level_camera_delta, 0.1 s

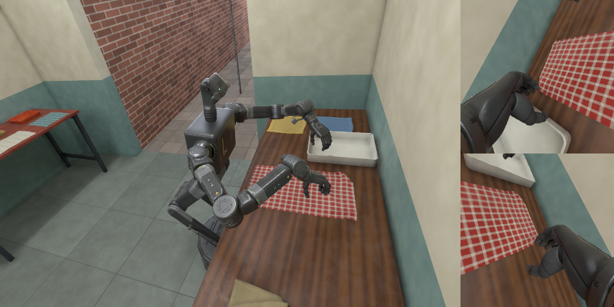R 258 813 780, 3 100 -8, 93 0 37, 54, tips 15 12 125, 21 82 126, 4 82 125, -13 82 122, -27 84 109. L 372 813 1119, 6 100 5, -57 0 82, 55, tips 15 -12 125, 21 -82 125, 4 -82 125, -13 -82 122, -28 -84 109. Base. Camera 986, -8 58 81, 99 13 0

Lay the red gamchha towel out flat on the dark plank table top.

R500500500500500500501t500500500i500500500m500500500r500500500l500500500 L508502490500482504501t500500500i500500500m500500500r500500500l500500500 B500500500
